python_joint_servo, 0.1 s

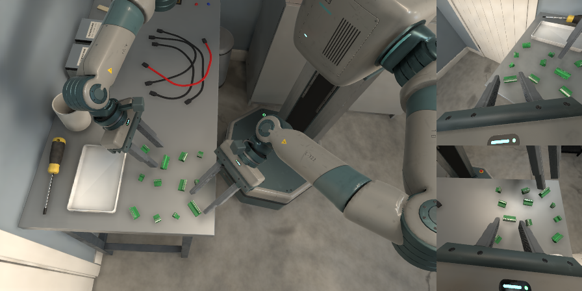R joints 91 12 -102 53 -52 85 -99, 686 -16 51, -35 36 -86, 71 71 0, 52. L joints 99 36 -118 128 33 -77 109, 649 163 52, 73 2 -68, 3 -100 0, 52. Torso joints 659. Camera 813 316 784, -35 -32 -88, -82 57 12
right.servo_j([1.586, 0.214, -1.773, 0.925, -0.914, 1.478, -1.721])
right.gripper.move(0.052)
left.servo_j([1.722, 0.625, -2.060, 2.228, 0.571, -1.352, 1.898])
left.gripper.move(0.052)
torso.move(0.659)

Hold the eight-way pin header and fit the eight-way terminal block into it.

right.servo_j([1.573, 0.213, -1.776, 0.928, -0.920, 1.465, -1.723])
left.servo_j([1.702, 0.620, -2.064, 2.207, 0.552, -1.341, 1.898])
